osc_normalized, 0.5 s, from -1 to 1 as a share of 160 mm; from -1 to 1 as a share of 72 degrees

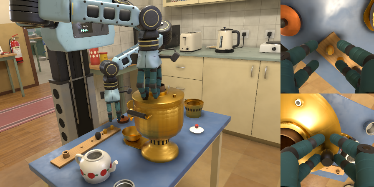R 517 -115 257, 0 0 -100, 37 -93 0, 6, tips 19 -11 131, 19 11 131, -19 17 130, -19 -18 130. L 237 -32 70, 0 0 -100, 77 -64 0, 28, tips 19 22 131, 19 -22 131, -19 -22 131, -19 22 131. Base. Camera 910 -620 476, -62 72 -33, 77 64 -6

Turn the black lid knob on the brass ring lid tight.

[0.007, -0.053, -0.001, 0.001, 0.001, -0.364, 0.89, 0.000, 0.000, 0.000, 0.000, 0.000, 0.000, 0.000, 0.000, 0.000, 0.000, 0.000, 0.000, 0.000, 0.000, 0.000, 0.000, 0.000, 0.000, 0.51, 0.000, 0.000, 0.000, 0.000, 0.000, 0.000, 0.000, 0.000, 0.000, 0.000, 0.000, 0.000, 0.000, 0.000, 0.000]
